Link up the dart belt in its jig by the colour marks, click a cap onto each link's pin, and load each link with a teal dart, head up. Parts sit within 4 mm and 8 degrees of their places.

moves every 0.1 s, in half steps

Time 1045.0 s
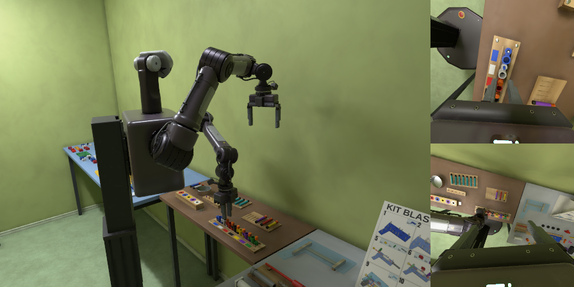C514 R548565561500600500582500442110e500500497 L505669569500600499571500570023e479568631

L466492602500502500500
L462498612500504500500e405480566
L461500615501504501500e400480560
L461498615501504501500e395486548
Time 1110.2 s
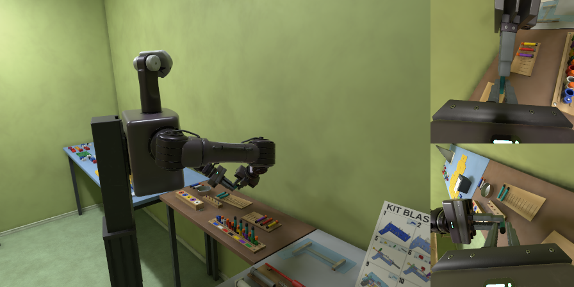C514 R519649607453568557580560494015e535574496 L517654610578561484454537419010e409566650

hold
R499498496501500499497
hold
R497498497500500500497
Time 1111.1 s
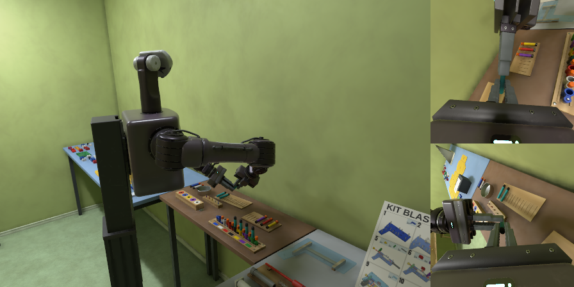C514 R519649607454568557580559494011e535574496 L517654610578561483454536419016e409566650

hold
R500498497
L499498499
R502494487499500499500 L489490502
R501492475495500494497 L479486506500496503500
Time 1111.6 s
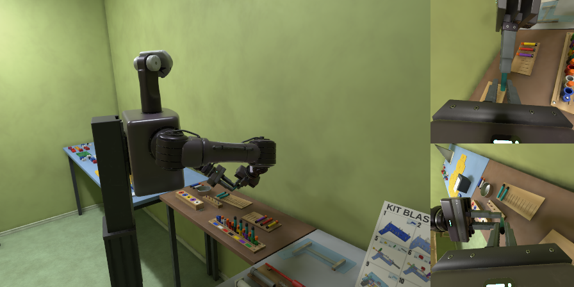C514 R520649606454569556581559494010e535573495 L516653610578561484454536419018e407566650

R493496457486500488508e510468491 L477496519495482513500
R483504440477500481500 L483510532489468524500
R478512423468500475500 L487522545485456531500
R475514411463500472508 L485528549483450535500
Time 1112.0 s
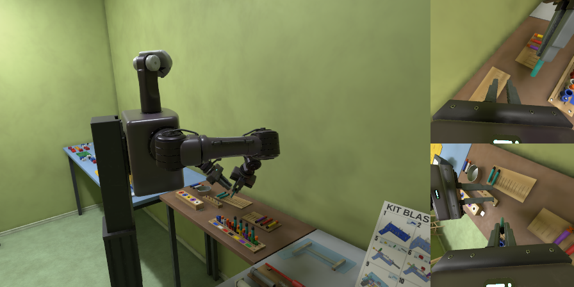C514 R516650591467585541589543484009e537565491 L512656619567574497473521406018e405564649

R475514406460500469500 L482530552482448536500
R474512404460500469500e491446522 L482528552482446536500
R473510408462498470500 L481526550483446538500e562498514
R477508413463498472500 L480526549483446538500e570494511
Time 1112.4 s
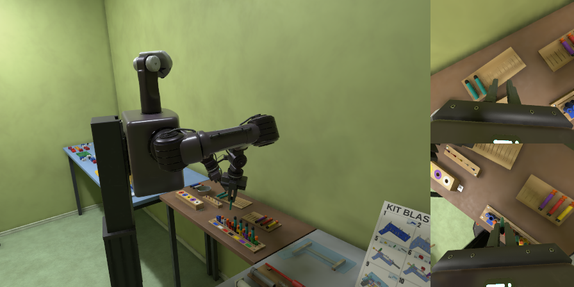C514 R511653571489598515596515476010e536554494 L508662630544590508509504400018e414565651

R482506427467500476500 L481526550483446538500
R485508443475500482500 L478528544481448539500
R490516468488500490500 L480524543482448536500
R495526488 L481522539483450535500
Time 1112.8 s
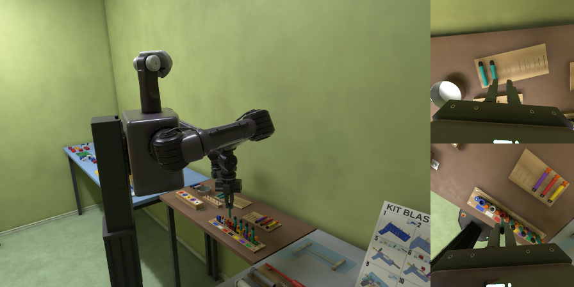C514 R509656561500600500597500475009e533551501 L504668641514599506547498412018e428565652

R500524497 L483518532486458529500
R499516499 L488514522489470521500
R496508498 L491518511495484513500
R496504498 L496522501
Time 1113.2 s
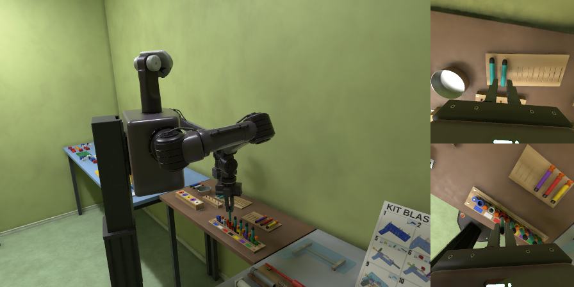C514 R509659561500600500597500475009e533553502 L502672645500600500563500422018e437567652

R499502499 L497520497
L499512499500500500500
L499506499
L499502499
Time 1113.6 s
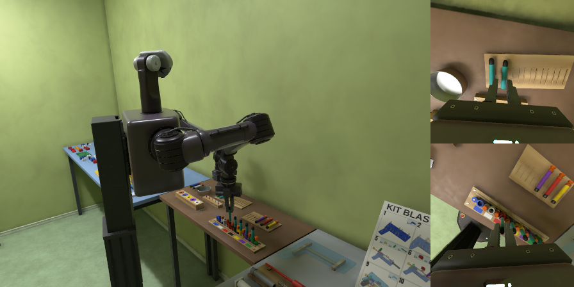C514 R509660562500600500597500475009e533554502 L502676645500600500563500422018e439568651

hold
hold
hold
R499506496 L502508496
R497510497499500499500 L505516493500498500500
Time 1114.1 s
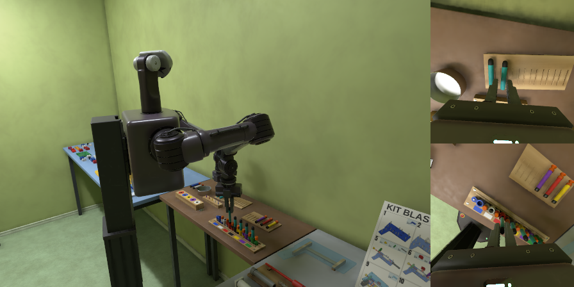C514 R509660561500600500597500475009e533554502 L502676645500600500563500422018e439568651

R499508499 L502520493
R500506500 L500520497
R499504499 L499512499
R499502499
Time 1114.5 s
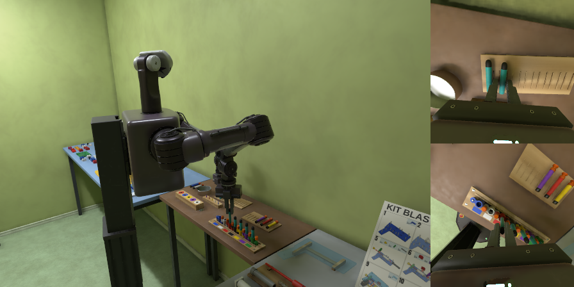C514 R509662562501600500597499475009e533555503 L503681645500600500564500423018e441570651

R499504499
R499504499
R500504497
R500504497
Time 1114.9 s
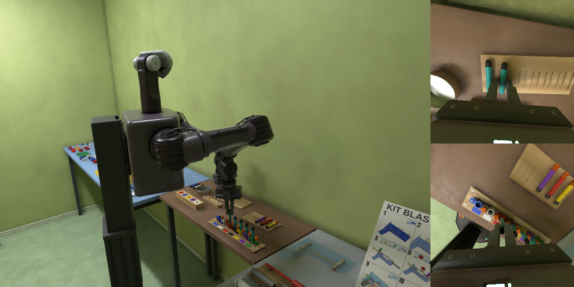C514 R509663562501600500597499475009e533556503 L503681645500600500564500423018e441570651

R499506496
R497506497
hold
hold
R500498497
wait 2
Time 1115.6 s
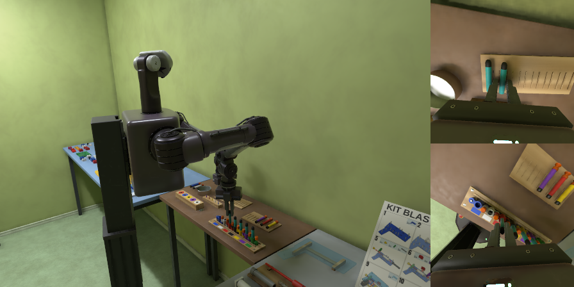C514 R509664562501600500597499475009e533557503 L503681645500600500564500423018e441570651

hold
R499508499
R499516499
R499518499
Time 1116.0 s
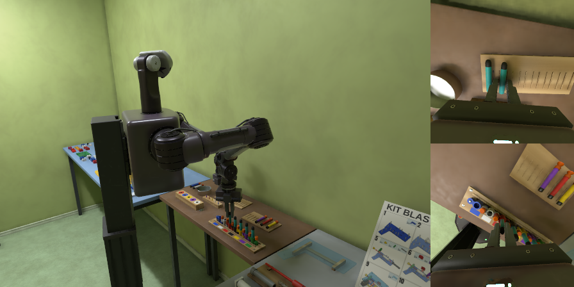C514 R509666562501600499597499475009e533558504 L503681645500600500564500423018e441570651

R499514499500500500516 L499498499501500499497
hold
L499498499500500500500
hold
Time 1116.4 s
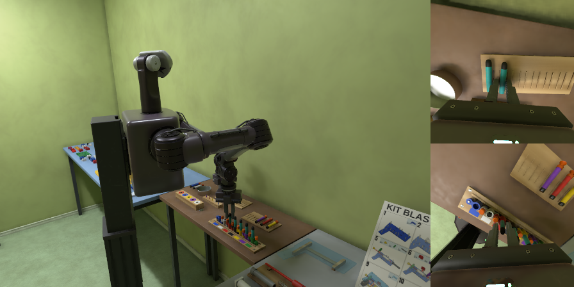C514 R509668562501600499597499475023e533559504 L502681645500600500564500423015e441570651

R500502497 L500498497500500500497
hold
L499498499500500500497
hold
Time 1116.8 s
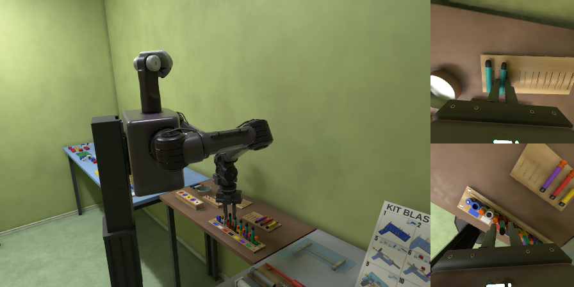C514 R509668562501600499597499475025e533559504 L503681645500600500564500423011e441570651

R497496497 L497496497
R499480499 L497482497
R500462503503500503500 L499464496500502497500
R506448521509500513500e506474480 L504450483502514487500
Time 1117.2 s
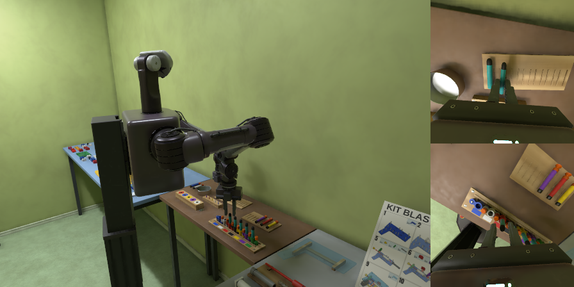C514 R509663563498600501597502475025e533557503 L503676644502600500562499422010e439569651

R515438546515500525500 L508444468502528476500
R524434573521500538500 L513446452503540465500
R530436589526500546500 L514454438503548456500
R532440590529500546500 L514464427503550453500
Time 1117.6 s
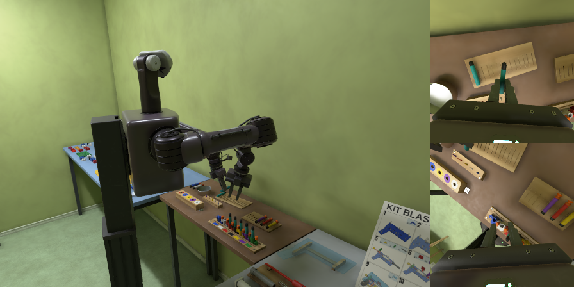C514 R515649580469594517591534478025e535556497 L506665633530595498532488406010e422565652

R529444579527500541500 L514472421503550453500
R520458557520500531500 L516476417503550453500
R511472536513500520500 L513476414502552455500
R504486516507500510500 L512476413502552455500
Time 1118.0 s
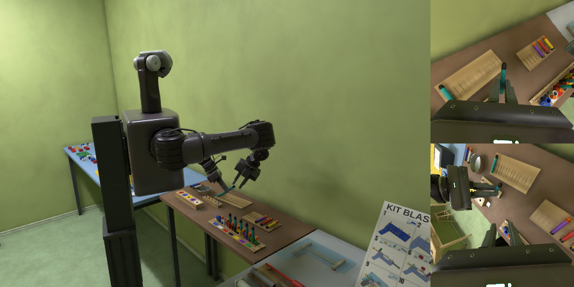C514 R519641591451583528582554483025e535560500 L509660618554583486495486401010e410565650

L512474413502550452500
L509476418502546455500
L506480429503542462500
L504486448502532473500
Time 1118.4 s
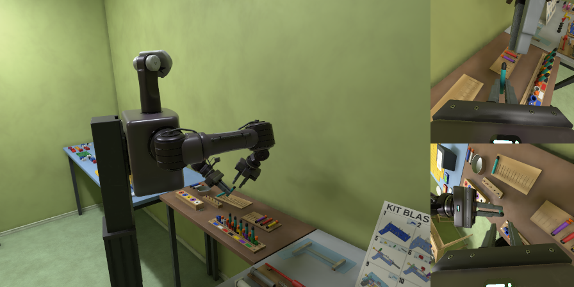C514 R519641592450582529582555484025e534560500 L511655600569563465458496409010e408566650

L503490468501520483500
L499496482499510490500
L498498491
hold
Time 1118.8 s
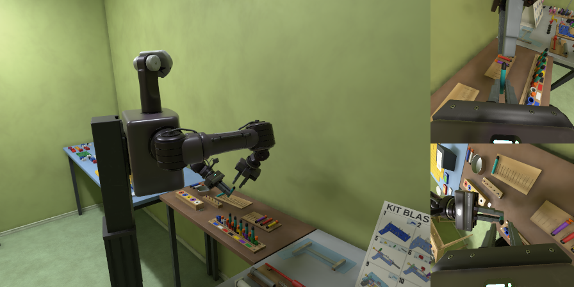C514 R519641592450582529582555484025e534560500 L512654596571557459450500414010e409567650

hold
R494506500
R487514504
R483524508499502499500
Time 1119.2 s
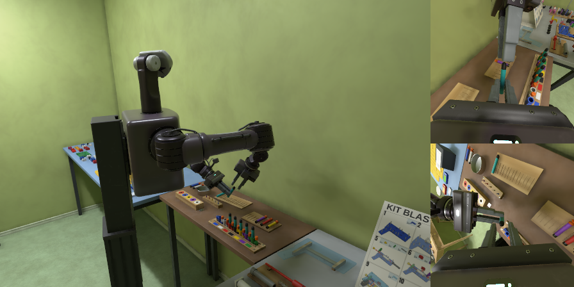C514 R518643593450582529582555483025e534561501 L512654596571557459450500414010e409567650

R481528509
R480526508 L500498497
R484518504501500499497
R492508500
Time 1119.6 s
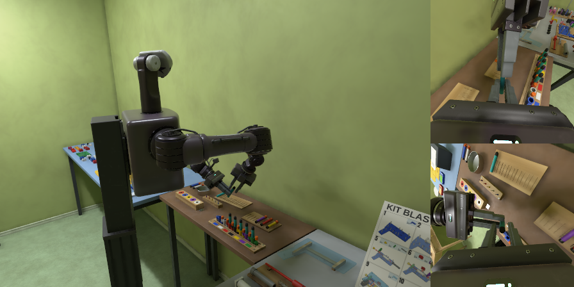C514 R514649595451582529582554483025e533565503 L512654596571557459450500414010e409567650

hold
R500498497500500500496
R499498499500500500497
hold
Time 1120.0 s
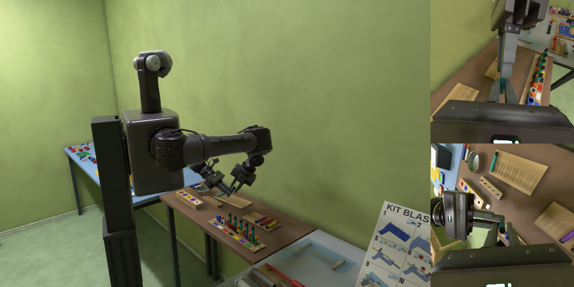C514 R514649595451582529582555483019e533565503 L512654596571557459450500414010e409567650

R497498497500500500497
hold
R500498497500500500497
Re495490507
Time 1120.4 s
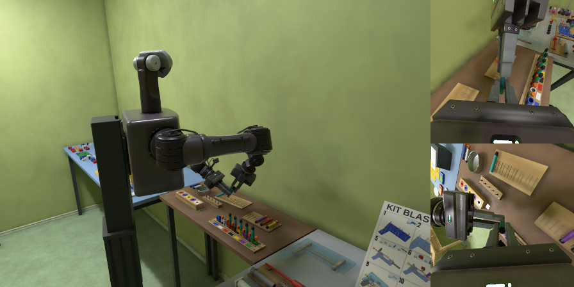C514 R514649595451582529582555483013e533565503 L512654596571557459450500414010e409567650

R497498497501500499497
hold
R497500497500500500500 L499498499500500500508
R499498496500500500497
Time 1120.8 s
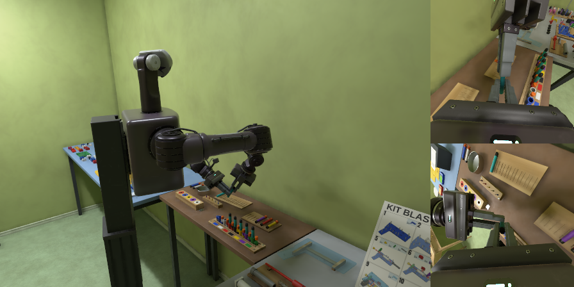C514 R514649595452583529582554483011e533564503 L512654596571557459450500414010e409566650

hold
hold
hold
hold
hold
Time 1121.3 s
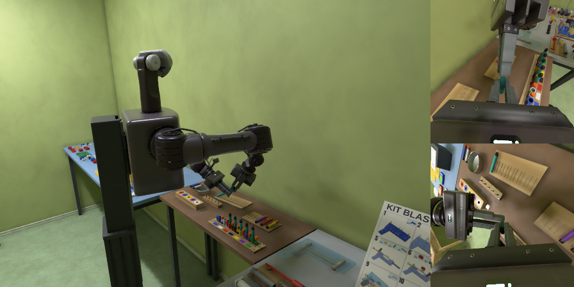C514 R514649595452583529582554483009e533563503 L512654596571557459449500414017e409566650

hold
L496498498
R502494493499500499500 L487492504
R501490486497500494500 L480488513500498503500
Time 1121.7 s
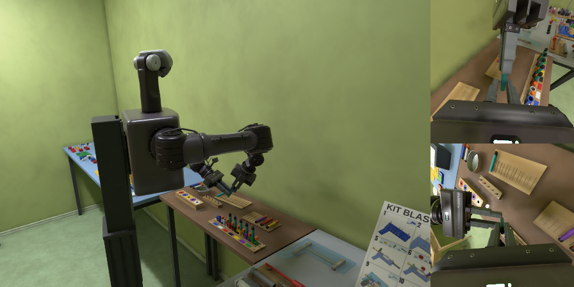C514 R515648594452583528583553482009e533563503 L511653597571557459450500413018e408566650

R490496471491500484500 L482496530499484514500
R479508454484500474500 L485510549498470527500
R470516441480500467500 L489522565497460535500
R466516434476500462500 L488528576497454541500
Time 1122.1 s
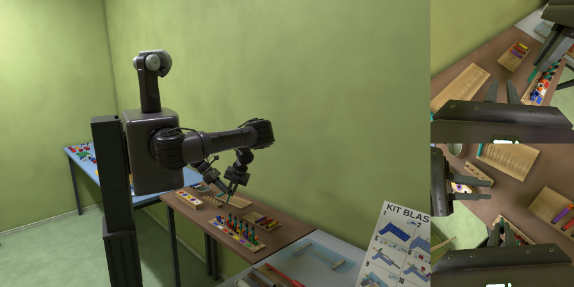C514 R511650585468593520591536478009e534558501 L508655607567569471469491405018e403563649

R467516432476500462500 L487528580495450542500
R470514435477500464500 L486526579495450542500
R475512447481500468500 L483526576497452544500
R480510458485498475500e480486535 L483526576497452544500
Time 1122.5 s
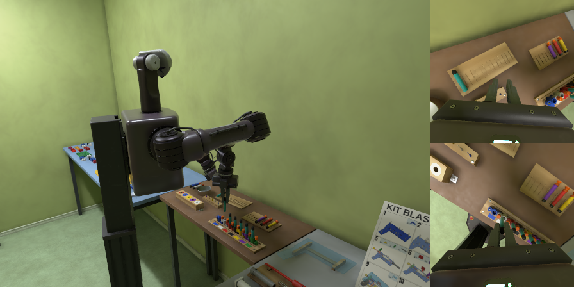C514 R504653571497600503597504474009e531553506 L504663627545589492515484402018e408564650

R488518475e485496525 L481526574497452544500e562506514
R496526490497500497500 L483524573497452544500e574500513
R500524497 L484522572498452542500
R499516499 L480524564497454541500
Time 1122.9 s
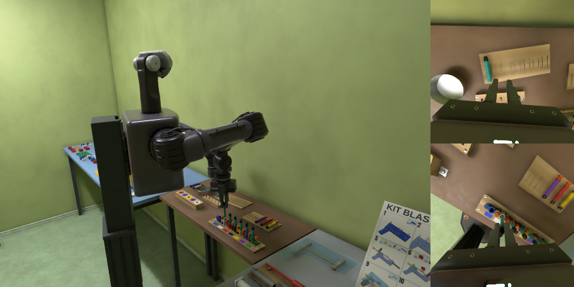C514 R503658569500600500597500475009e530554509 L501668642519598500549490413018e422565652

R499510499 L484518553497462532500
R497504497 L486514540499472525500
R497500497 L491516519499484514500
R497500497 L497522503
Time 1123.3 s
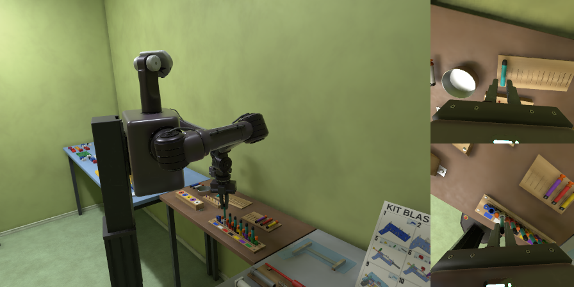C514 R503660569500600500597500475009e530555509 L498672651500600500568500427018e433566652

L497520497
L499512499
L499506499
hold
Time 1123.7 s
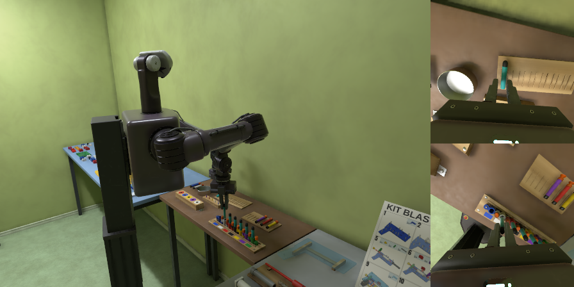C514 R503660569500600500597500475009e530555509 L498675652500600500568500427018e434568652

L497500497
hold
hold
hold
R500504497 L502506496
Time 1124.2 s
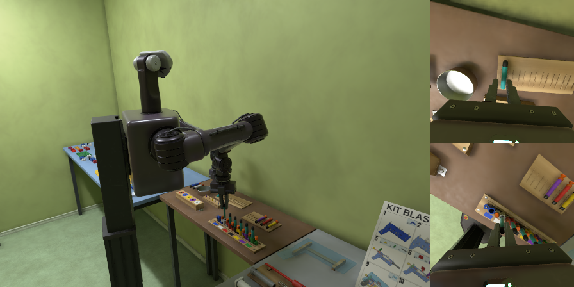C514 R503660569500600500597500475009e530555509 L498676651500600500568500427018e434568652

R499508496 L502516493
R497508497 L502522493
R499506499501500499500 L502520496
R499506499 L499510499
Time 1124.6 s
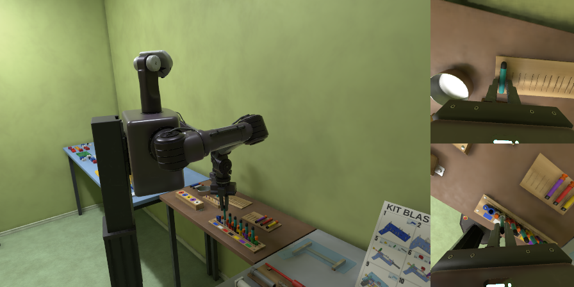C514 R503662569500600500597500475009e529556510 L498680651500600500568500427018e436569651

R499504499
R499504499
R500504497
R500504497
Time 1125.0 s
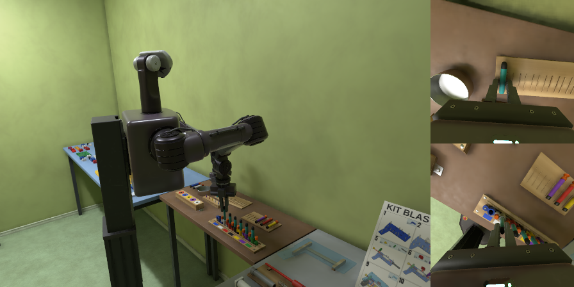C514 R503663569501600501597500475009e529557510 L498681651500600500568500426018e436570651

R500504497
R499504499
R499504499
hold
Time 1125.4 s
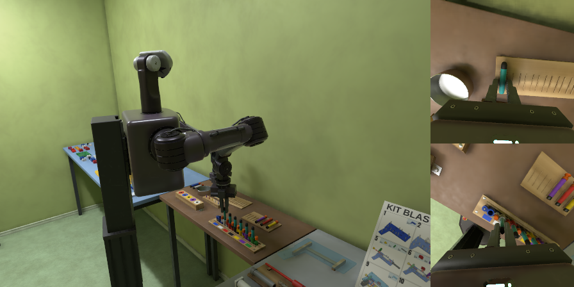C514 R503664569501600501597500475009e529558510 L498681651500600500568500427018e436570651

hold
hold
R499508499
R499516499
R497518497
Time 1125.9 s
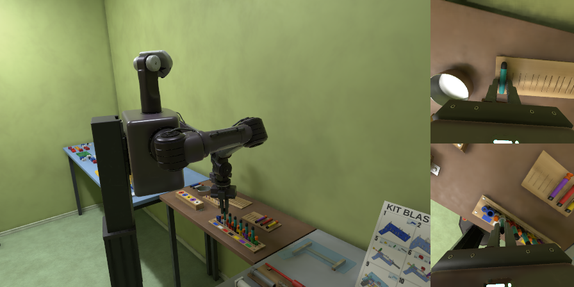C514 R503666569500600501597500475009e529559511 L498681651500600500568500427018e436570651

R499514496500500500516 L500498497500502500497
R500508497 L500498497500502500496
hold
hold
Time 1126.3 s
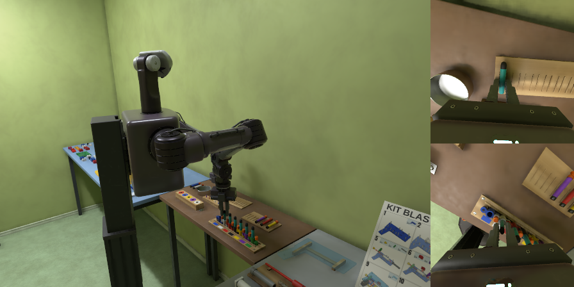C514 R503668569500600500597500475013e529560511 L498681651500600500567500426014e436570651

L499498499500500500497
hold
R497494497 L497496497500498500497
R499480499 L497482497
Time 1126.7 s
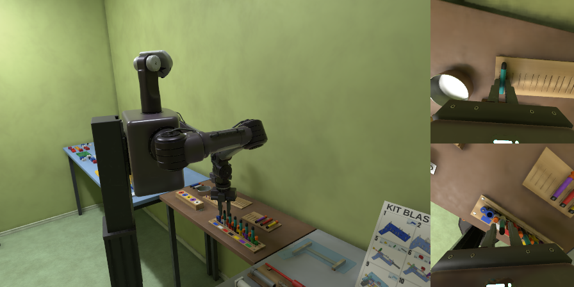C514 R503668569500600501597500475025e529560511 L498681651500600500568500426011e436570651

R500462500501500501500 L499464496501504499500
R500442511511500509500e512468475 L500452489500520489500
R495428527522500518500 L501448480499538479500
R497432549533500527500 L500450467498554472500
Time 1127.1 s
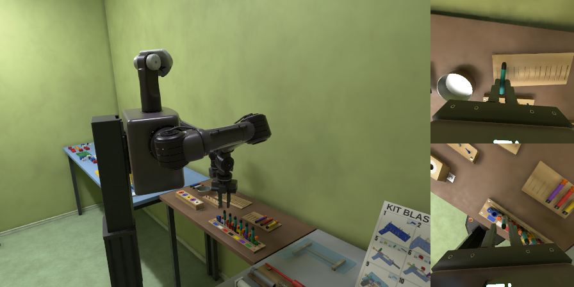C514 R503656573494599509596509475025e532554504 L499671649508600499556495417010e428565652

R497446573541500536500 L500454456497566467500
R501460592545500537500 L502460449497570465500
R504468599545500537500 L501470445496570463500
R503474595544500536500e503556489 L497474440496568463500
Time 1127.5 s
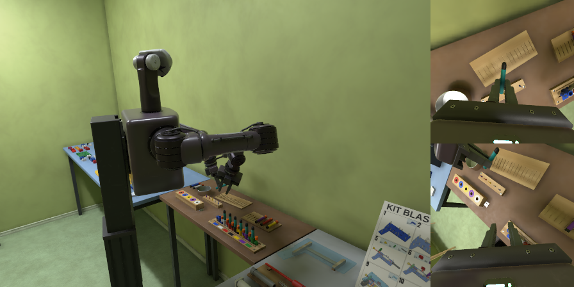C514 R503647592467586539589541483025e537562494 L499663638531594487505485401010e411563651

R502476582540500531500 L494474437496568463500
R503480560529500522500 L491474435496570463500
R501486537519500515500 L491472435499570463500
R499494517510500507500 L493474439499564466500
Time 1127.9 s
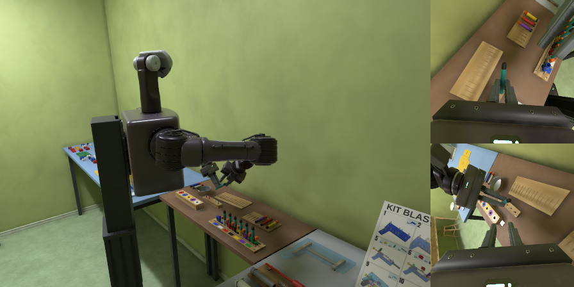C514 R504643606453568556580559495025e536571494 L498657625543583465451490414010e401563648

R498498504 L491478446497556470500
L493484460498542477500
L495488474498528486500
L496494484499514493500
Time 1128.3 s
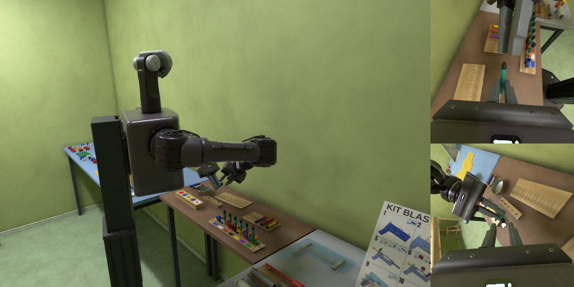C514 R504643607452567557580560495025e536572494 L497654616543575450424500435010e401562648

hold
hold
hold
R494504503
R488512508 L499498499
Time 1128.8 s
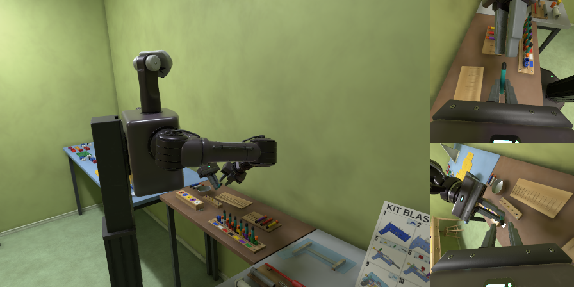C514 R503643607452567557580560495025e536572495 L497654615543574449423500436010e401562648

R484520515
R481524518
R482520516
R488514511500502497497
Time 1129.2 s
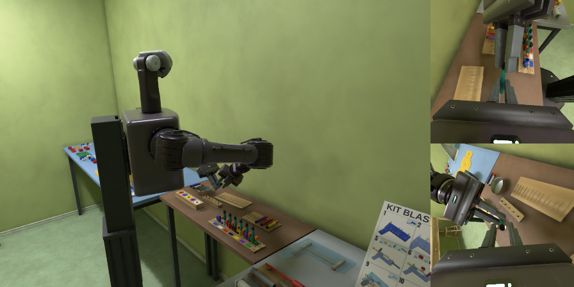C514 R500648611452567557580560495025e533576499 L497654615543574449423500436010e401562648

R493506504500502497496
hold
R497498497500500500497
hold
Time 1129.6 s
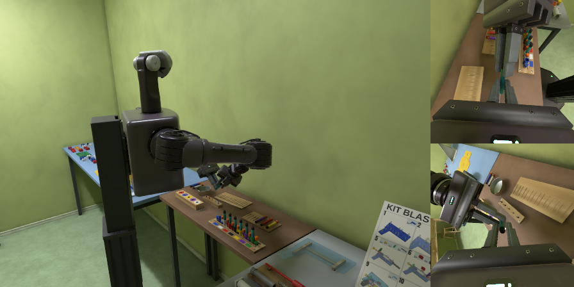C514 R499649612454568557580559494018e533576500 L497654615543574449423500436010e401562648

R500498497500500500497 L499498499
R500498497
R500498497501500501497
hold
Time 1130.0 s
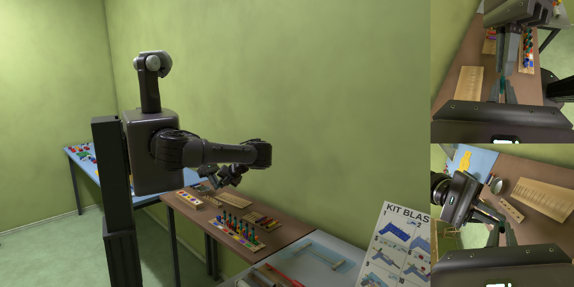C514 R499649612453568557580560495012e533576500 L497654615543574449423500436010e401562648

R499500496500500500497
hold
hold
L499498499500500500509
hold
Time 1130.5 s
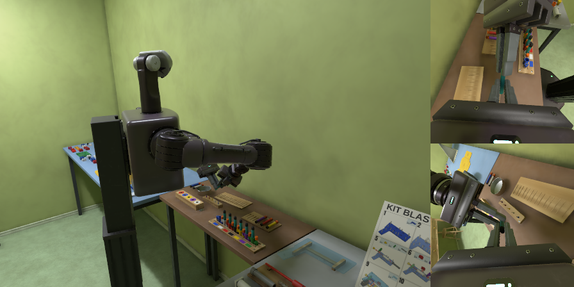C514 R499649612453567557580560495010e533576500 L497654615543574449423500436010e401562648

R499498499
hold
R499496496 L499496499
R503494489499500499500 L493488507
